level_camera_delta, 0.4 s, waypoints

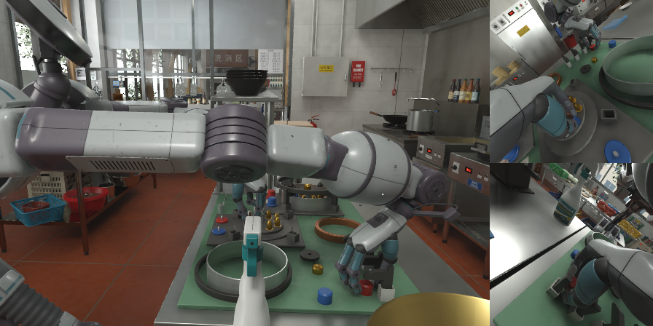R 277 428 684, -3 100 0, -97 -3 -22, 38, tips 21 29 154, 30 87 155, 6 87 155. L 19 399 998, 2 100 -1, -96 2 29, 0, tips 21 -45 153, 29 -71 155, 9 -55 79. Camera 466, 0 22 97, 100 -1 0

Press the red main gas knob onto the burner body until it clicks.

R500500500500500500484t500508500i500490500m500490500 L499523500500500500500t504477491i500524489m500500500
